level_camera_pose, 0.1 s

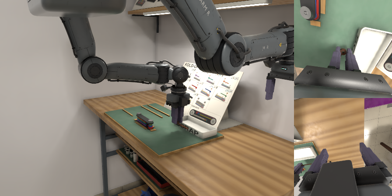R 466 228 780, 0 100 0, 51 0 -86, 94. L 135 387 994, -1 100 0, 86 1 51, 18. Base. Camera 452, 0 28 96, 100 0 0
R616557445500600500551500414094 L534597498499600500586501551018 B500500500

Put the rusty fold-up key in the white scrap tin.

L543596506499600500586501551015
